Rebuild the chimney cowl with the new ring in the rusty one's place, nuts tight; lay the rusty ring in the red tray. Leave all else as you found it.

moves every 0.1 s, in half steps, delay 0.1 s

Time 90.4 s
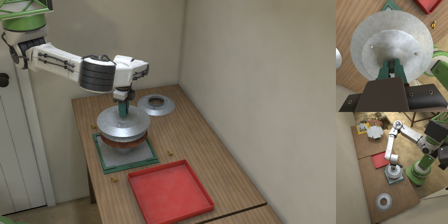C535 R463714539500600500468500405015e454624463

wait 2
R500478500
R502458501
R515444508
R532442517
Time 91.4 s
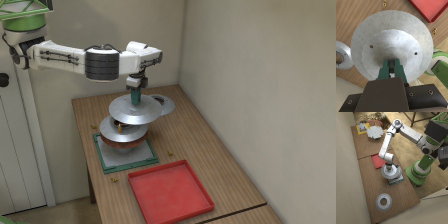C535 R476702545499600500468500405015e457618469

R599498549
R601500549
R599508549
R596520546
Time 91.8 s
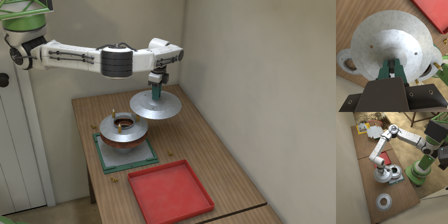C535 R500702557499600500468500405015e466623482

R588542542
R578562537
R561582529
R546594521
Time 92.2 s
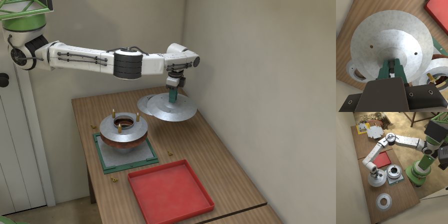C535 R518713566499600500468500405015e473632498

R531604513
R519608509
R509608503
R504602501
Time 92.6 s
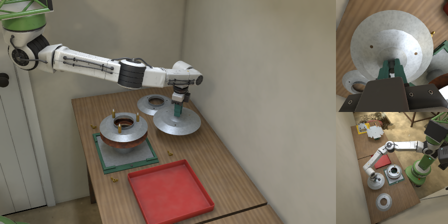C535 R524732569499600500468500405015e474647509

R502582499
R500556500
R498526499
hold
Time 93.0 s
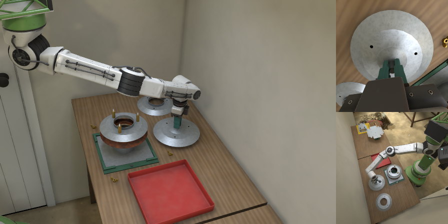C535 R525750569500600500468500405015e473659514

hold
hold
R500504500
R500512500
R500516500
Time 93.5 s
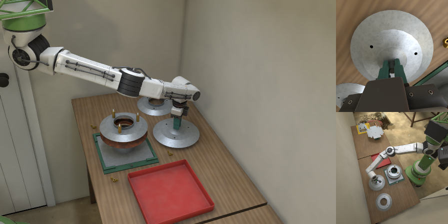C535 R524752569500600500468500405015e472660514

R500516500500500500515
R500510500
hold
hold
